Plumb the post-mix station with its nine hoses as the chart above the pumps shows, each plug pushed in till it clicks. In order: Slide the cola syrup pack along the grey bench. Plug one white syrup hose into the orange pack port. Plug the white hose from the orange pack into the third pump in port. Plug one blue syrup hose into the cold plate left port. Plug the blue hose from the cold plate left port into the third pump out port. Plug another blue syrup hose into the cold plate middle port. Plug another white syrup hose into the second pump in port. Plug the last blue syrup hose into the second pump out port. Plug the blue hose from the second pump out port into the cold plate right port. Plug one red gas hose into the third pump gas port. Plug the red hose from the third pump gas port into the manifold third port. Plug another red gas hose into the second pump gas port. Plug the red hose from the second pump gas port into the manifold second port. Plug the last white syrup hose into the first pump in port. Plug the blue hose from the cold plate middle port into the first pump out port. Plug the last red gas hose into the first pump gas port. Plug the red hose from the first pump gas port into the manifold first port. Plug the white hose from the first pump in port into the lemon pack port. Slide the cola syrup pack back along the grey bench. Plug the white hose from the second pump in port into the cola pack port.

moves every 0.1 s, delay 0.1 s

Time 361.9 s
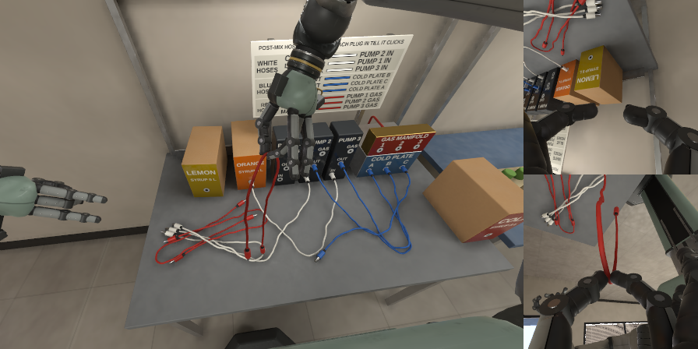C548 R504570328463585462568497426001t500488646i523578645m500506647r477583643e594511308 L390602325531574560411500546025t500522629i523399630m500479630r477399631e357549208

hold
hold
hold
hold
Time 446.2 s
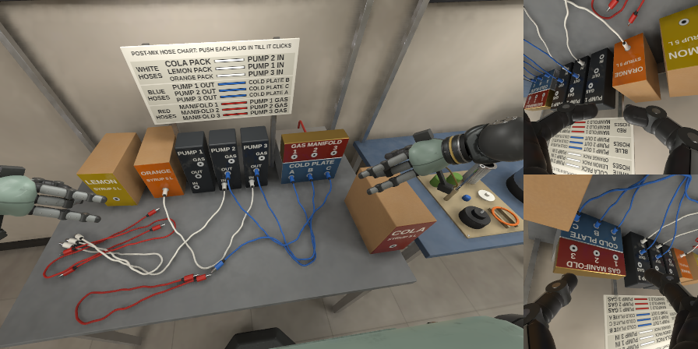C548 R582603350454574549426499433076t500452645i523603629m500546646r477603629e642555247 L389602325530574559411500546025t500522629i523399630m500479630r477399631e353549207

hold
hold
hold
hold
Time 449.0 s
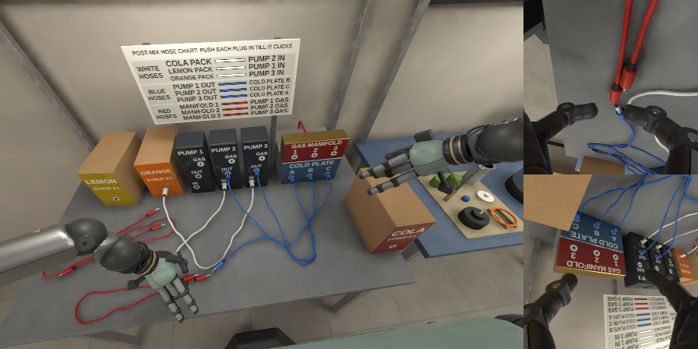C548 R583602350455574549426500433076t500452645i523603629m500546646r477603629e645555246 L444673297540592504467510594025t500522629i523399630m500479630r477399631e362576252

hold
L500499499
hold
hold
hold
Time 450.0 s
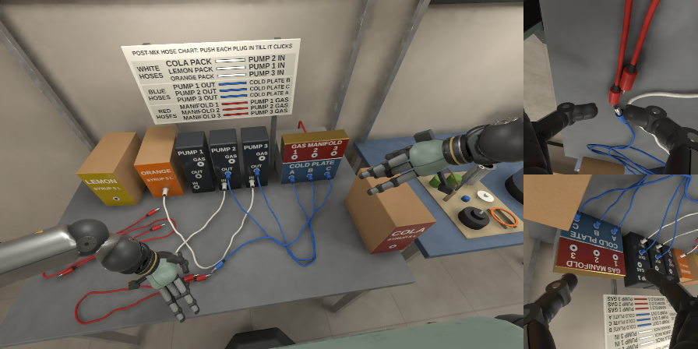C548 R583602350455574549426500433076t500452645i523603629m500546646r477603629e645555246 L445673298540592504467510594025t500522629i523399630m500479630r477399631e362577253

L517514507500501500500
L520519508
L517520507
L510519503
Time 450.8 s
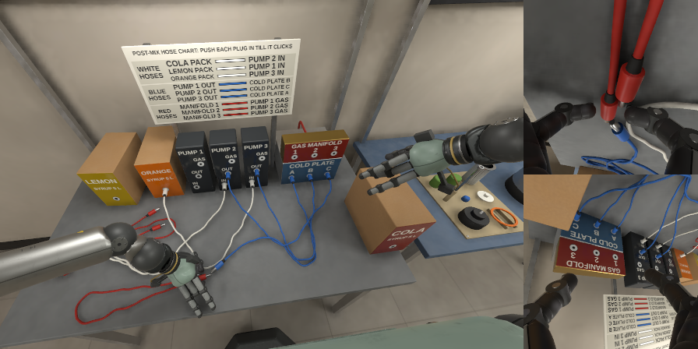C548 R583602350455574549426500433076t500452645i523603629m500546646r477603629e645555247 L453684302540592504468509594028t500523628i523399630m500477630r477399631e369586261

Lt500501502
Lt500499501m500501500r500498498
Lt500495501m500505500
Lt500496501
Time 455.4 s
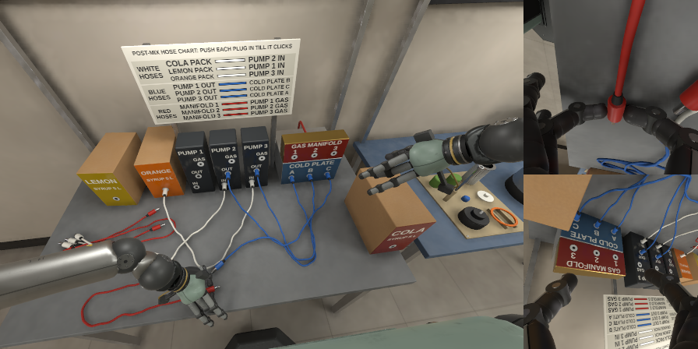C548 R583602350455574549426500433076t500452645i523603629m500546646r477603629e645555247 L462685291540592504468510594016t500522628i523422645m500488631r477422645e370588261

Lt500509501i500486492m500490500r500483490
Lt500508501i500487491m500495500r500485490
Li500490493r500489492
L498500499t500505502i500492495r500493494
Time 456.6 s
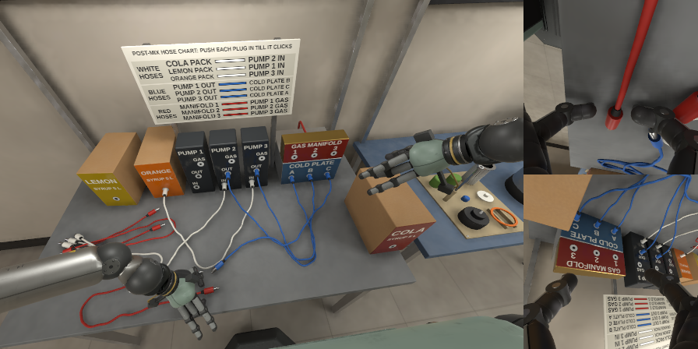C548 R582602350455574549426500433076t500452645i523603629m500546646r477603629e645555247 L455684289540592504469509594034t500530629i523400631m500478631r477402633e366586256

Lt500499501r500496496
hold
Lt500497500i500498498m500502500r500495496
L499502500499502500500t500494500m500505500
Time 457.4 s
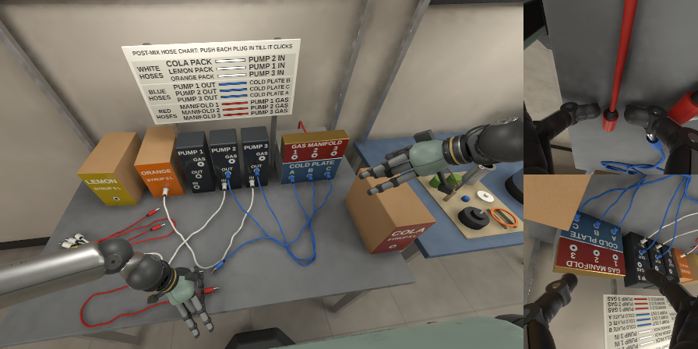C548 R583602350455574549426500433076t500452645i523603629m500546646r477603629e645555247 L455685290540592502474510596022t500522628i523400632m500482631r477398630e367585257

Lt500498501
Lt500502501m500501500
Lt500498499i500499499m500507497r500501500
Lt500494497i500502501m500514493r500503503
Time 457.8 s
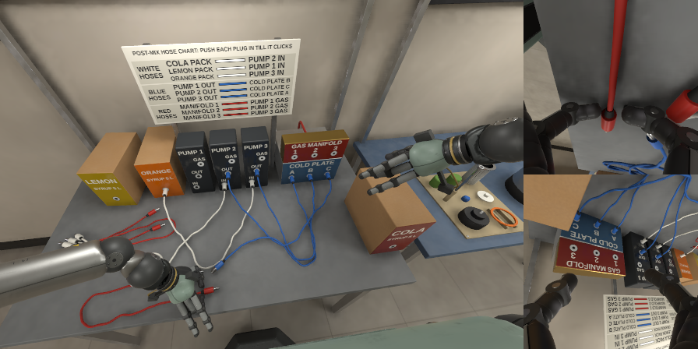C548 R583602350455574549426500433076t500452645i523603629m500546646r477603629e645555247 L455685291540592501476509597020t500520628i523400632m500483631r477398630e367585258

Lt500489495i500505504m500519489r500506505
L501500499t500484492i500505504m500523485r500506505
Lt500484492i500504503m500520487r500506505
L502500500t500484491i500503502m500520487r500506504
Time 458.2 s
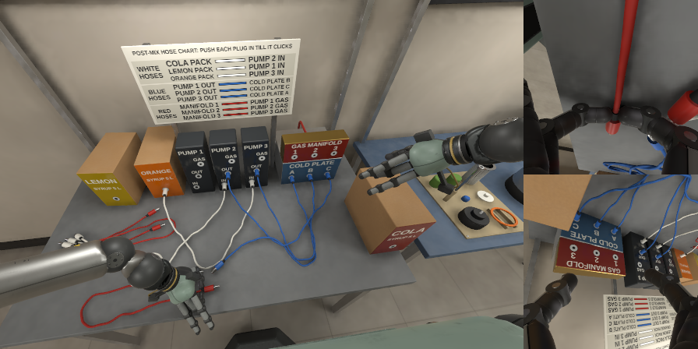C548 R583602350455574549426500433076t500452645i523603629m500546646r477603629e645555246 L455685290540592501476509597005t500516627i523407637m500494625r477405636e367586258

L502500500t500483490i500502502m500521487
L502501500t500480487m500525482r500504502
L502501500t500479486m500526480r500506503
Li500501500m500527479r500507504
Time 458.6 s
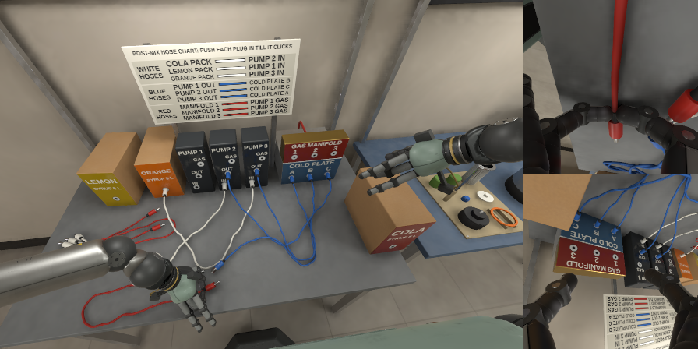C548 R583602350455574549426500433076t500452645i523603629m500546646r477603629e645555247 L456685291540592501476509597003t500514628i523411640m500494627r477411640e368586259

Lt500479485i500503502m500528478r500507504
Lt500479484i500504502r500506503
Lt500478484i500504502m500529477
hold
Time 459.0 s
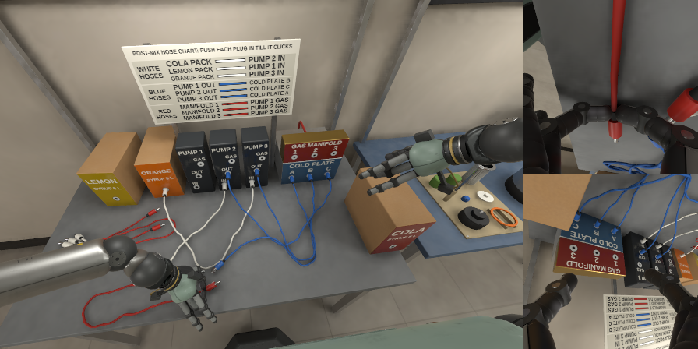C548 R583602350455574549426500433076t500452645i523603629m500546646r477603629e645555247 L456685291540592501476509597003t500514629i523414642m500494628r477419644e368586259

Li500503502r500503501
Li500504502m500529476
hold
L501501499i500501500
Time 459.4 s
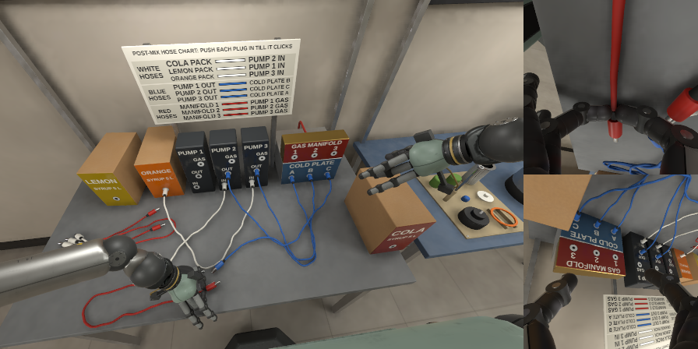C548 R583602350455574549426500433076t500452645i523603629m500546646r477603629e645555247 L456685291540592501476509597002t500514629i523418644m500494629r477422645e368586259

L501491499i500501500
L501479500499500499500t500478483i500502501
L501463503498499500500t500478483i500503501m500530474
L502453507497498501500
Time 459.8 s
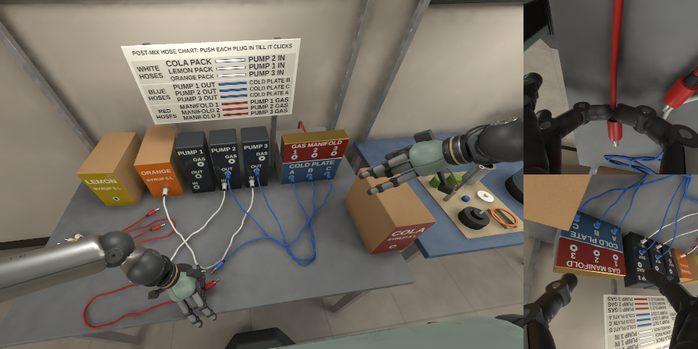C548 R583602350455574549426500433076t500452645i523603629m500546646r477603629e645555246 L456679291540592500476510596001t500513629i523420645m500494630r477423645e367584259

L505450515494496501500e504479523
L509453524490493502500t500478483m500531471e512481535
L515459530487491503500e520484543
L518462530486489503500
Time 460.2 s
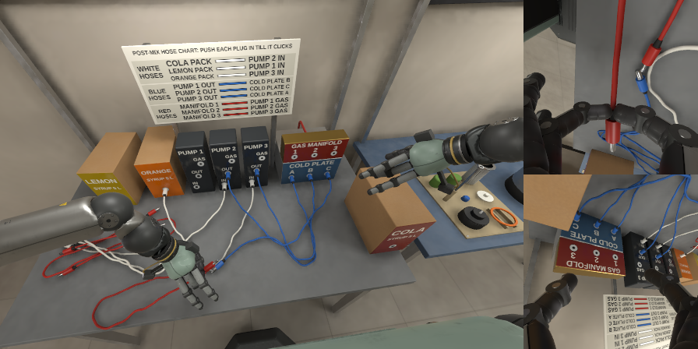C548 R583602350455574549426500433076t500452645i523603629m500546646r477603629e645555247 L460658299538592494468520593001t500512629i523422645m500494631r477423645e369576267

L519457521488487503500e522478537
L520453511491486504500e517464531
L521461512494484503500e516465526
L522475520497482503500
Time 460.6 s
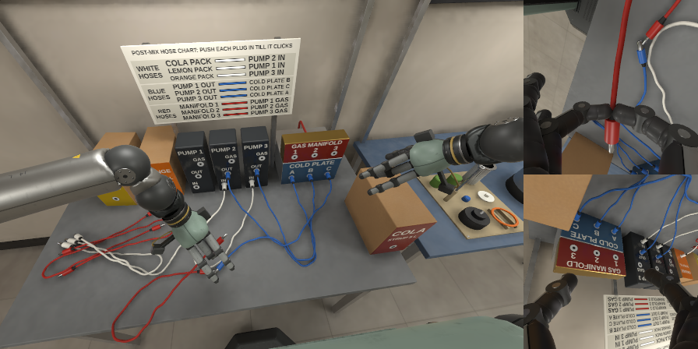C548 R583602349455574549426500433076t500452645i523603629m500546646r477603629e645555246 L468640307536592486449532580000t500511629i523422645m500493631r477423645e377565282

L522489532499481502500
L523498540500481502500
L524503543501481502500
L525503542501480502500
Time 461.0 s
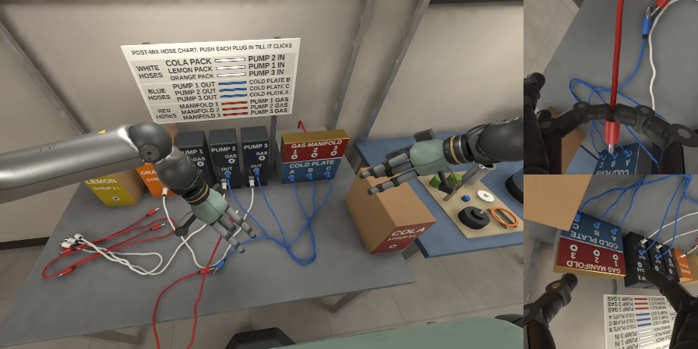C548 R582602350455574549426500433076t500452645i523603629m500546646r477603629e645555246 L478636323536593495428531562000t500511629i523422645m500493631r477423645e386561292

L524502541501480503500
L523502542501481503500
L523503543501481502500
L523503544501481502500
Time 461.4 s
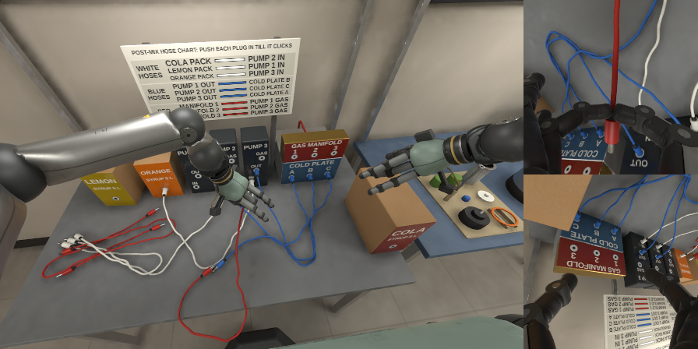C548 R582602349455574549426500433076t500452645i523603629m500546646r477603629e645555246 L489638342532595505412528538000t500511629i523422645m500493631r477423645e401562302

L524502543501481503500e544494517
L524502542501481503500
L522503542501483502500
L517505541500486502500
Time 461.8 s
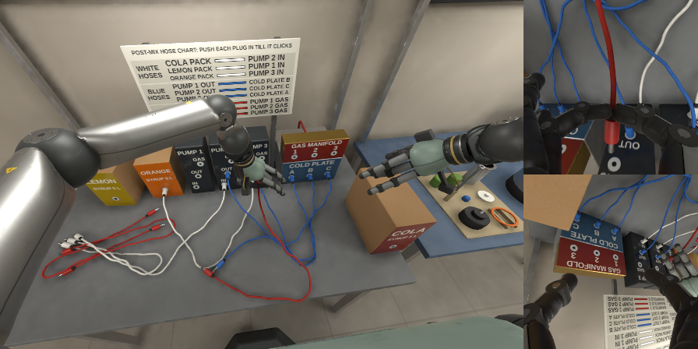C548 R582602349455574549426500433076t500452645i523603629m500546646r477603629e645555246 L499640361525596513404524512000t500511629i523422645m500493631r477423645e419560309

L510506535500491501500
L504506526501495501500
L500503514
hold
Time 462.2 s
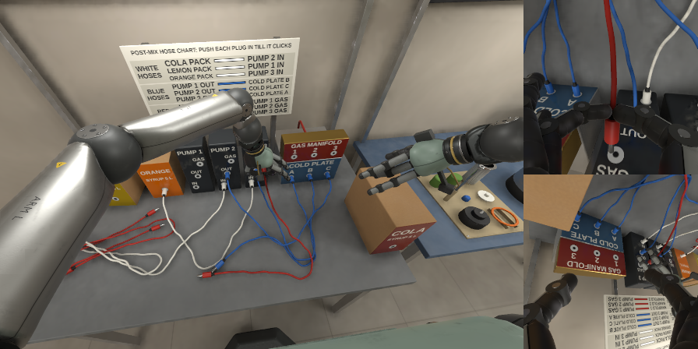C548 R582602349455574549426500433076t500452645i523603629m500546646r477603629e644555246 L503643375522596515402522500000t500511629i523422645m500493631r477423645e436560312

hold
hold
hold
hold
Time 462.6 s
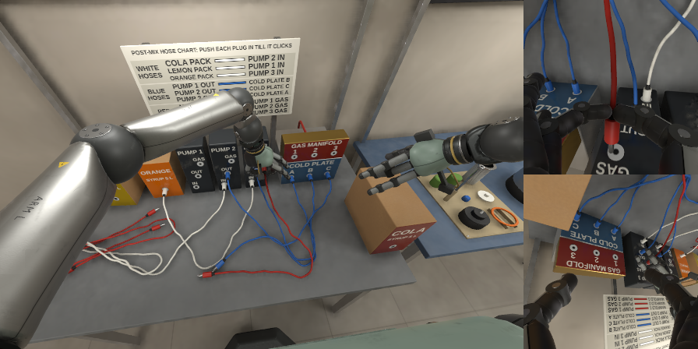C548 R582602349455574549426500433076t500452645i523603629m500546646r477603629e645555246 L503642376522596516402522500000t500511629i523422645m500493631r477423645e437560312

L499500498
hold
hold
L499499498
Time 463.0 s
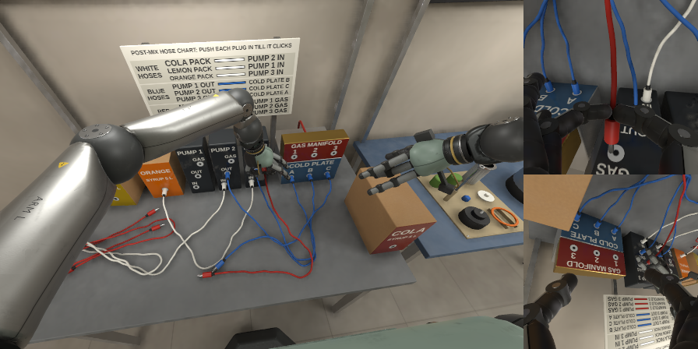C548 R582602349455574549426500433076t500452645i523603629m500546646r477603629e645555246 L503643375522596516402522500000t500511629i523422645m500493631r477423645e437560312

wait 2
L499501503499498499500
L499503507498496499500
L498505509498495500500
L498505509498496500500
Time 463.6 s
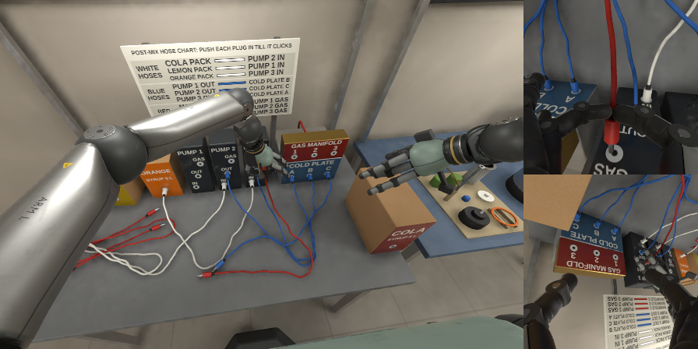C548 R582602349455574549426500433076t500452645i523603629m500546646r477603629e645555246 L503643377522596515403523497000t500511629i523422645m500493631r477423645e440560312

L498503508498497500500
L499501507499498500500
L499500505
L498499504501499500500
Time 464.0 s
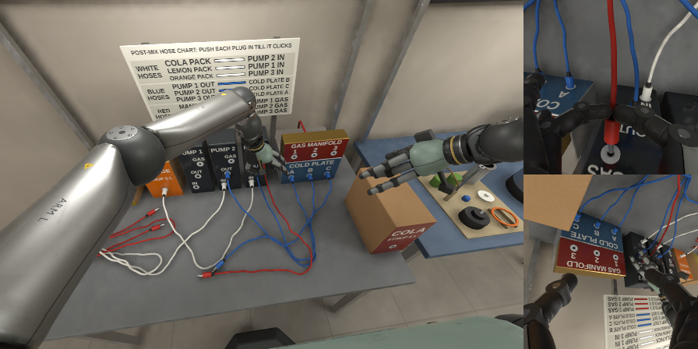C548 R582602349455574549426500433076t500452645i523603629m500546646r477603629e645555246 L503645381521597513403522492000t500511629i523422645m500493631r477423645e447561311

L498498502
L498498501502499500500
L498497499503498500500
L497495498503498500500
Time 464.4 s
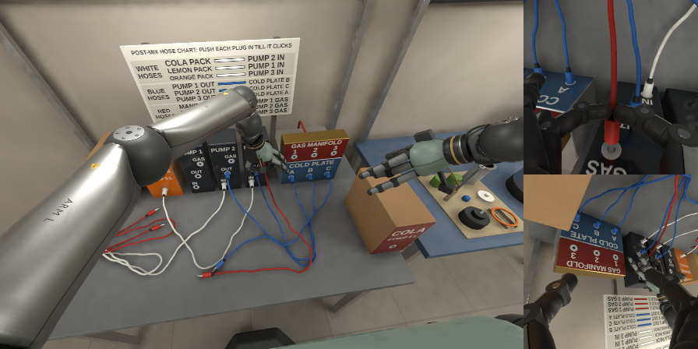C548 R582602349455574549426500433076t500452645i523603629m500546646r477603629e645555246 L503645383521597515403522491000t500511629i523422645m500493631r477423645e449561311

L497494499503498500500
L498494500503498501500
L498493500504498501500
L497493500504498500500
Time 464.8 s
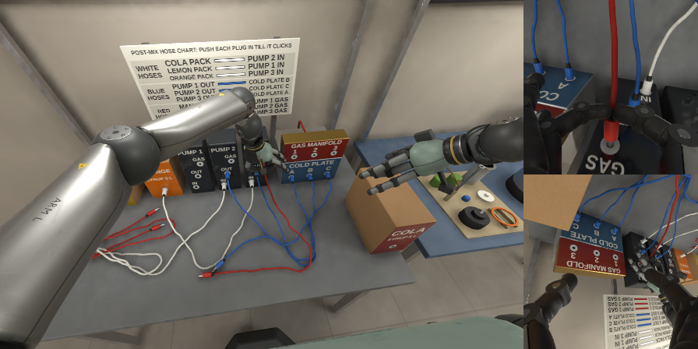C548 R582602349455574549426500433076t500452645i523603629m500546646r477603629e645555246 L502644383520596519403522489000t500511630i523422645m500493631r477423645e444561312

L496494502503498500500
L496495505502498500500
L495495507
L495495509
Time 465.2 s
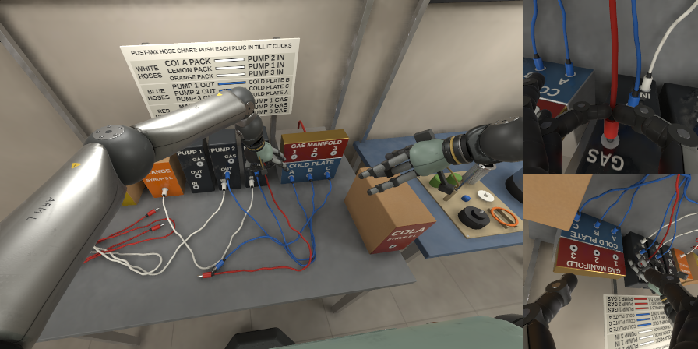C548 R582602349455574549426500433076t500452645i523603629m500546646r477603629e645555246 L502643384519596522403522488000t500511630i523422645m500493631r477423645e442561312

L495496509
L494496510
L493496513
L493495515
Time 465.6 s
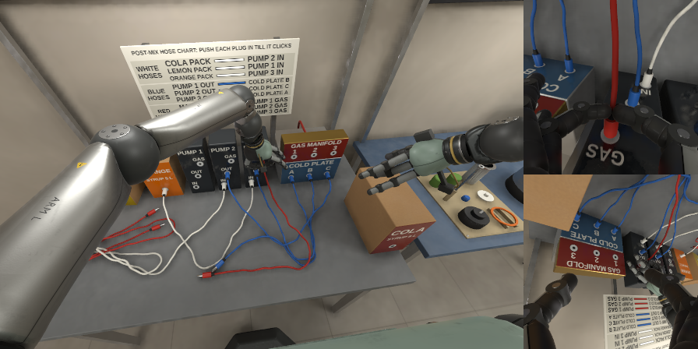C548 R582602350455574549426500433076t500452645i523603629m500546646r477603629e644555247 L501643386519596522403522488000t500511629i523422645m500493631r477423645e444560312

L494496511
L494496510
L495497506
L497497502
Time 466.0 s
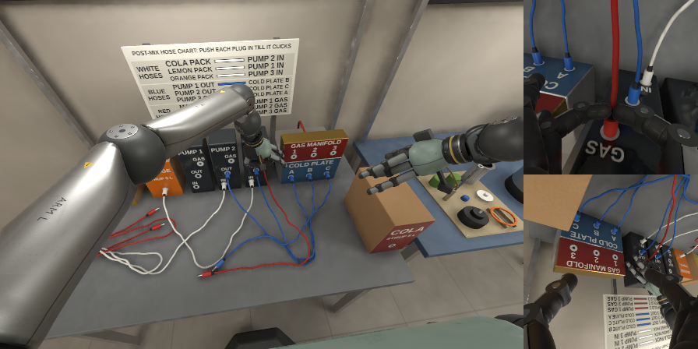C548 R582602350455574549426500433076t500452645i523603629m500546646r477603629e644555248 L501643388519596521403522488000t500511629i523422645m500493631r477423645e447560313

L498498500
L499498498
L498498499
L498498501
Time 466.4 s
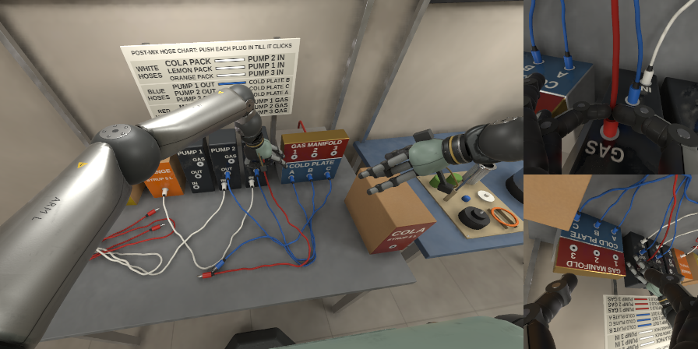C548 R582602350455574549426500433076t500452645i523603629m500546646r477603629e645555246 L502643386519596523403522487000t500511629i523422645m500493632r477423645e444560312

hold
hold
hold
L498499500t500479483m500532470r500499500
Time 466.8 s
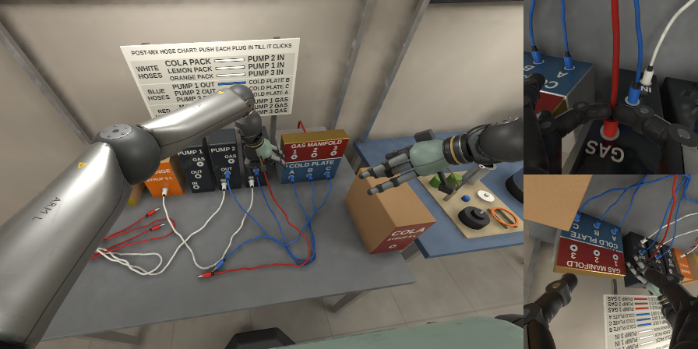C548 R582602349455574549426500433076t500452645i523603629m500546646r477603629e645555246 L501643387519596523403522487000t500511629i523422645m500493632r477423645e445560312

L498500500500500500500t500485488i500493497m500524480r500493497
Lt500499496i500483491m500504493r500486492
Lt500510500i500482489m500489499r500482489
Lt500512500i500483488m500485499r500484489
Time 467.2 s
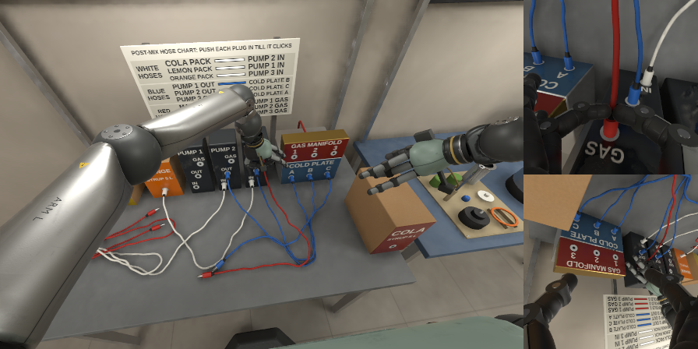C548 R582602349455574549426500433076t500452645i523603629m500546646r477603629e645555246 L501643387519596522403522487001t500512629i523416642m500493631r477417643e445560312

L498498498t500512501i500489491m500485501r500487490
L498493492t500506501m500492501
L498487487t500502500m500498500r500495496
L497482484m500501500
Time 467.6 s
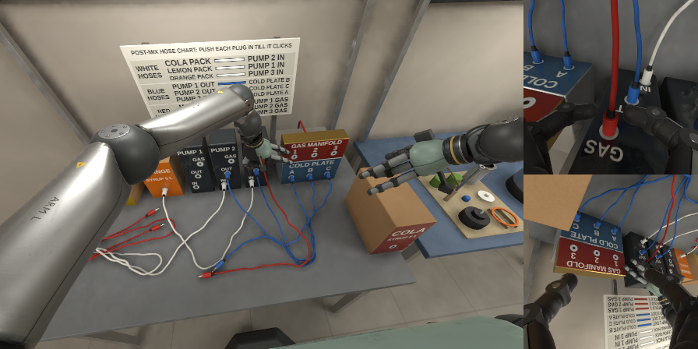C548 R582602349455574549426500433076t500452645i523603629m500546646r477603629e645555246 L501642386519596522403522487027t500523629i523399630m500478630r477400631e443560312

L496480483
L497483484
L498488488
L499493493
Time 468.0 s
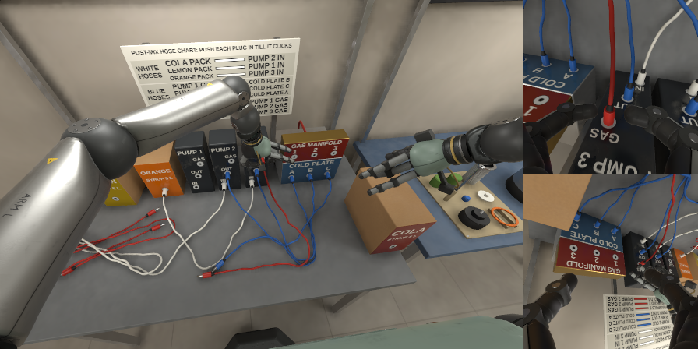C548 R582602349455574549426500433076t500452645i523603629m500546646r477603629e645555246 L500635380519595523403522487026t500523629i523398629m500479630r477397629e435557312

L499497497
hold
hold
hold
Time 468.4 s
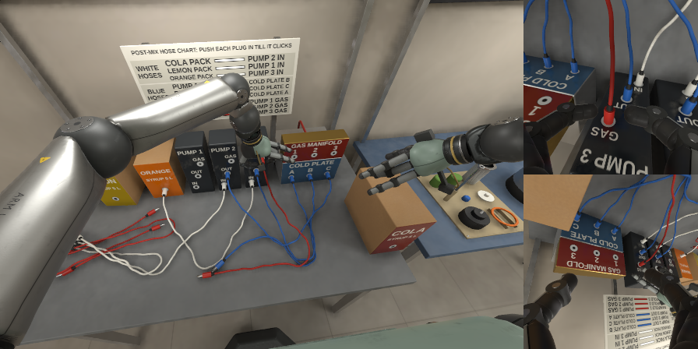C548 R582602349455574549426500433076t500452645i523603629m500546646r477603629e645555246 L500633378519596523403522487026t500523629i523398629m500479630r477397629e434557312

hold
R491506498498496499500t500502500m500496498 L495490490501501500500
R481515498496492499500t500506495m500493493 L488481482e478489498
R469522496494489498500t500509491m500490489 L473479478503503502500e463480495
R462527493493487496500t500511487m500490487 L459483477505505503500e454482490
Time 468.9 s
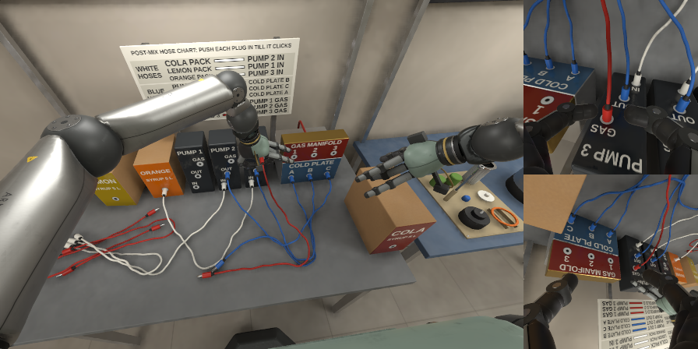C548 R578606349453576544430498429070t500454644i523603629m500542644r477603629e644554250 L498630375519595523403522488026t500523629i523398629m500479630r477397629e428555311

R459528491493486496500t500511487m500490490 L451488479505506502500e448490485
R458528489493486495500t500509491m500490495 L448489480505507502500
R458527488494487495500m500490498 L450488479506508502500
R458527486495488495500t500503498m500494499 L451487479506507502500
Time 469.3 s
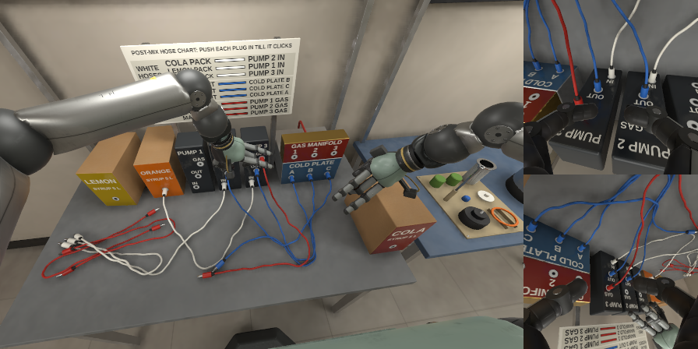C548 R562618346450583526446494416044t500468631i523603629m500529631r477603629e641551267 L479623366518594529402519498026t500523629i523398629m500479630r477397629e406549304

R458526484496488495500t500503500m500495499 L450487478506507502500
R457525483497487494500t500505502m500497500 L450488479506507502500
R457524482497488494500t500503501m500499500e473498545 L449489480506507502500e455497460
R457524481497489494500t500507499i500498502m500492497r500498502 L448489480506507502500
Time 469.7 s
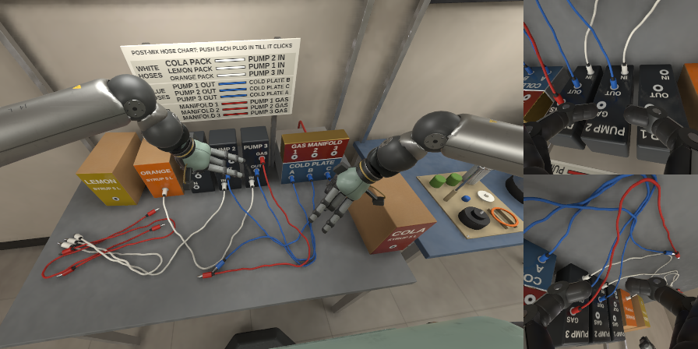C548 R544630339454588511462492408032t500472628i523603629m500522630r477603629e633551285 L458618357519591537402516511026t500523629i523398629m500479630r477397629e384549291

R457522480498489494500t500501500i500500499m500499500r500500499 L448490480506508501500
R458522478499489494500t500503500i500500499 L450490480506508501500
R458521477500489494500t500505498i500498501m500492497r500499501 L450489479506507501500
R458520476500489494500t500500501i500501499m500502501r500502498e453507538 L451489479506507500500
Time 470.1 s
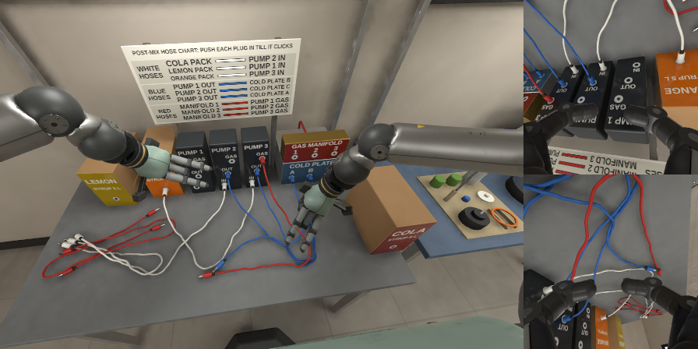C548 R526641331461592501477491403026t500476629i523601630m500519630r477600631e619553303 L436614349521588543403512523026t500523629i523398629m500479630r477397629e367549269

R459520476500489494500t500501501i500500501m500502501e449507535 L451489479507508500500
R460522476501490494500r500503497e447508531 L450488479507508500500
R459523476501490494500i500501500r500504496 L451488477507507500500
R459522476501490494500r500504496 L453488475508507500500
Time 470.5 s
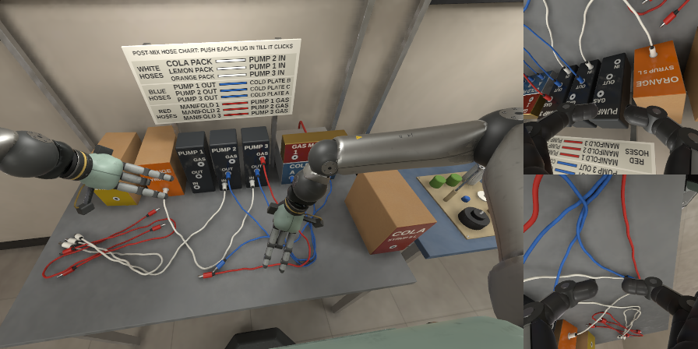C548 R508651321470595495492493401024t500478629i523603629m500519630r477599632e598556318 L415610340526583549407508535026t500523629i523398629m500479630r477397629e357551243

R459521475501489494500 L456489472509506501500
R460520476502490495500 L462489472509505501500
R464525479502491496500 L471490475507504501500
R473529485501494497500 L482493482505503500500
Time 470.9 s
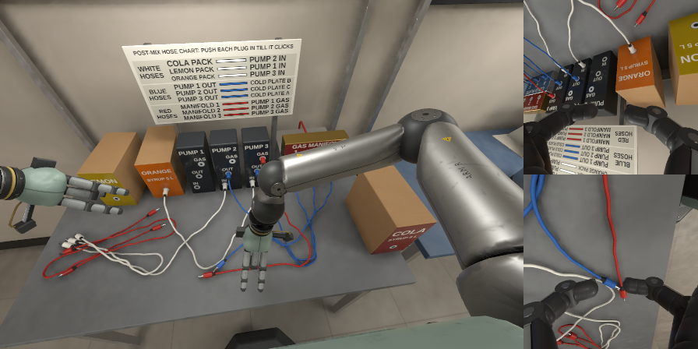C548 R490661311480598493507494400025t500478629i523602630m500520630r477600632e572562326 L396605330530577557410502544026t500523629i523398629m500479630r477397629e356552217

R483528491500497498500e468515499 L492496491
R491522496e481512498
R496512499501499500500
hold
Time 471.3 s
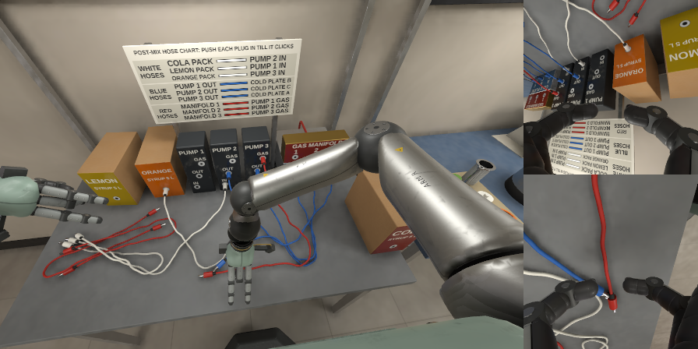C548 R481672307484598492513494401025t500478629i523602630m500520630r477600632e558569326 L391603325531574559411500546026t500523629i523398629m500479630r477397629e357552209

hold
hold
hold
hold
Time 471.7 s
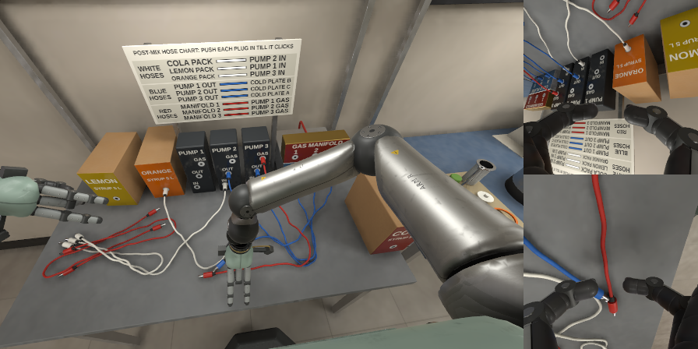C548 R481673306484598493513495401025t500478629i523602630m500520630r477600632e557570326 L390603325531574559411500546026t500523629i523398629m500479630r477397629e357552209

R502499500 L503498500
hold
hold
hold
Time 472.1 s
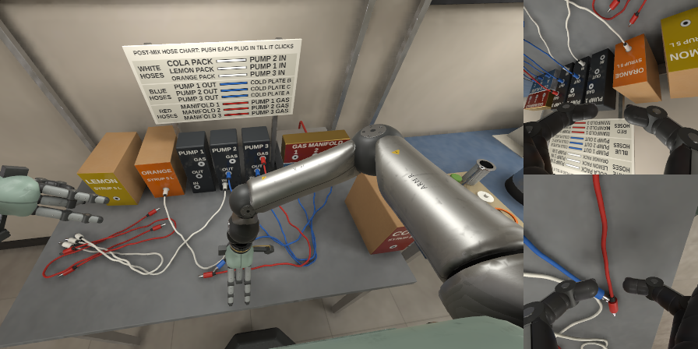C548 R481673307484598493513495401025t500478629i523602630m500520630r477600632e557570326 L391603325531574559411501546026t500523629i523398629m500479630r477397629e357552209

R496510500t500502499m500498500r500503497
R491519501i500501499m500497499
R492523501t500509495i500499501m500486493r500501499
R495520500t500503500i500501499m500498500r500503497
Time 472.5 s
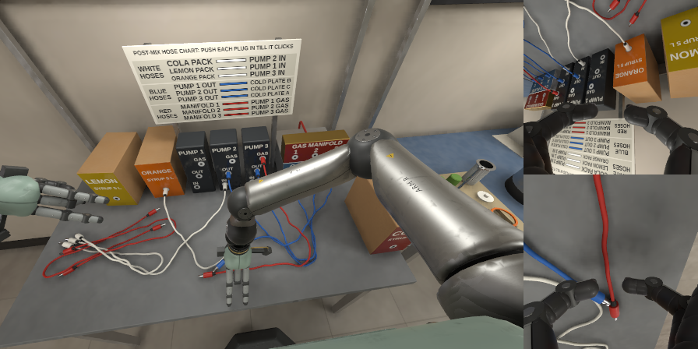C548 R479677307484598493513495401022t500479629i523601630m500519630r477599632e555573325 L391603325531574559411500546026t500523629i523398629m500479630r477397629e357552209

R499516499t500505498i500500499m500493497r500503498
R500512499500500501500t500510496i500498502m500486493r500500499
R501507499t500499501i500503497m500504502r500504496
Ri500502498
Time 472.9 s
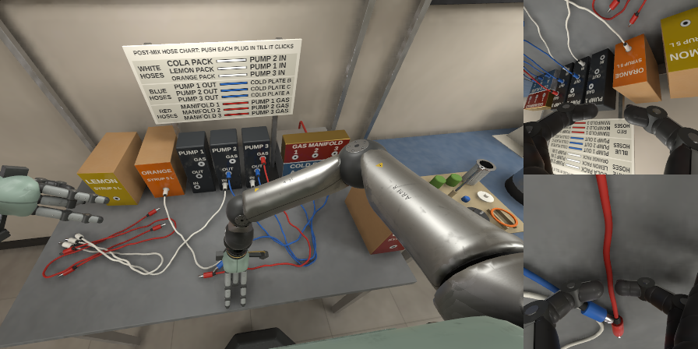C548 R477685307484598493513495401006t500485627i523599633m500509626r477599632e553578324 L391603325531574559411501546026t500523629i523398629m500479630r477397629e357552209

Rt500494503i500502498m500512506
Rt500494504i500502498m500506503
Rt500499503m500499501
R501502500t500504502i500501499m500496501
